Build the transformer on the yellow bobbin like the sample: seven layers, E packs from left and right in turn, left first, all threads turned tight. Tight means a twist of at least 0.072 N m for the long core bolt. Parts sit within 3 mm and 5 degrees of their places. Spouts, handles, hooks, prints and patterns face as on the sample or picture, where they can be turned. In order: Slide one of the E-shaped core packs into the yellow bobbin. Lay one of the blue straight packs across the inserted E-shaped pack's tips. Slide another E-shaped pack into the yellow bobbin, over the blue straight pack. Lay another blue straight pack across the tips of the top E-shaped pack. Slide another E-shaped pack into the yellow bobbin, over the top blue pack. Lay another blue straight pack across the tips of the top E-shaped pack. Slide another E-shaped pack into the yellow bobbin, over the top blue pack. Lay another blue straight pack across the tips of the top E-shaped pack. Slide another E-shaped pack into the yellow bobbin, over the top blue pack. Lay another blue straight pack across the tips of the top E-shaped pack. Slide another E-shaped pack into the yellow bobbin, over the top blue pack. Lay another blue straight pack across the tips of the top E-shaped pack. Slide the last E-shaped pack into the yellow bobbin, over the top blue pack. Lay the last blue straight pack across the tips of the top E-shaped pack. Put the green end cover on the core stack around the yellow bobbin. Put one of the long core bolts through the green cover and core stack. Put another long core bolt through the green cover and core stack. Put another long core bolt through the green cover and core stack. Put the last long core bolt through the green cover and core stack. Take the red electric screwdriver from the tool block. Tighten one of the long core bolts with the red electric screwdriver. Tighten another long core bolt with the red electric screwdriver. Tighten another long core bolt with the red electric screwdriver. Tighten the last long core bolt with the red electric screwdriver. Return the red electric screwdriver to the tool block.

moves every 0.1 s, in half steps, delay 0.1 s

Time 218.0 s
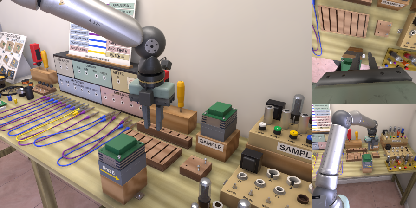C525 R493591408500600502591501459025e409495390

R590530487499518499500
R580546492500516500500
R569566498500516500500
R555578503499514499500
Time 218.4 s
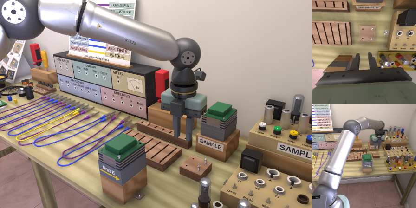C525 R514601406500600501584501446025e428517392

R544584504499512499500e541580512
R531576505500510500500
R518560504
R510544501499502499500
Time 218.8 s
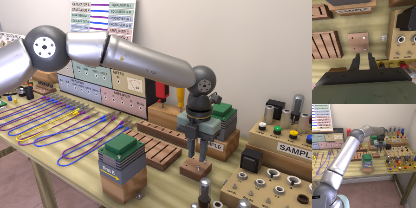C525 R521616407499600500580501440025e435530393

R504536501
R501526501
R500512500
hold
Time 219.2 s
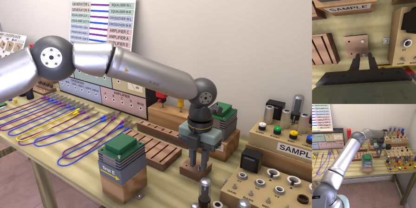C525 R522623407500600500580500439025e437536394

R500500500
hold
hold
R500500500500500500475
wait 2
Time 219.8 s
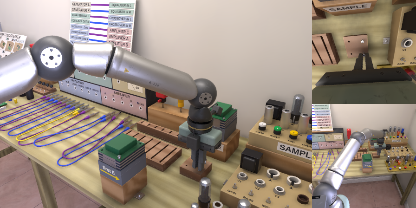C525 R522623407500600500580500439008e437536394

hold
R500486500
R500458500
R496430499500506500500
R486410497500516500500
